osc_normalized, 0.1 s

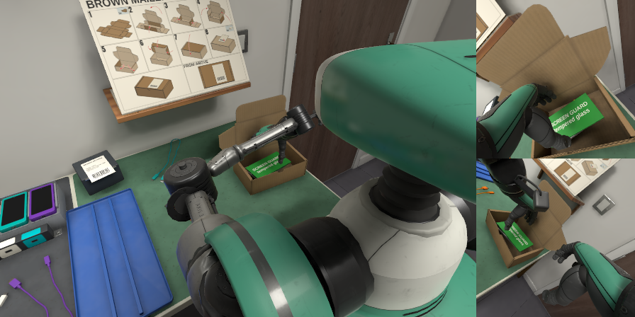R 465 -312 1024, 15 9 -98, 84 52 17, 66, tips 15 6 124, 24 87 126, 7 87 126, -10 40 66, -21 39 60. L 512 -106 954, 7 1 -100, -98 -19 -7, 83, tips 15 2 124, 21 -96 125, 4 -96 125, -12 -96 122, -28 -96 106. Base. Camera -72 279 1502, 70 -32 -64, -43 -90 -2

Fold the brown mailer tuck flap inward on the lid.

[0.000, 0.000, 0.000, 0.000, 0.000, 0.000, -0.38, 0.000, 0.000, 0.000, 0.000, 0.000, 0.000, 0.000, 0.000, 0.000, 0.000, 0.000, 0.000, 0.000, 0.000, 0.000, 0.000, 0.003, 0.006, 0.000, 0.000, 0.000, -0.73, 0.000, 0.000, 0.000, 0.000, 0.000, 0.000, 0.000, 0.000, 0.000, 0.000, 0.000, 0.000, 0.000, 0.000, 0.000, 0.000, 0.000, 0.000]
